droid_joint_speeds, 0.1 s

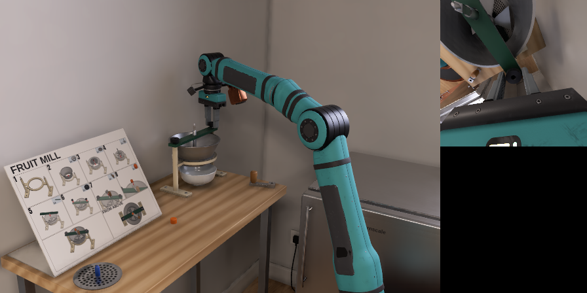R joints 44 17 66 0 97 88, 604 -527 203, 0 0 -100, 74 -67 0, 35. Camera 319 1207 689, 14 -94 -31, -99 -15 1

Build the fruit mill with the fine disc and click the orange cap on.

[0.00, 0.00, -0.01, -0.01, 0.02, -2.03, 0.68]
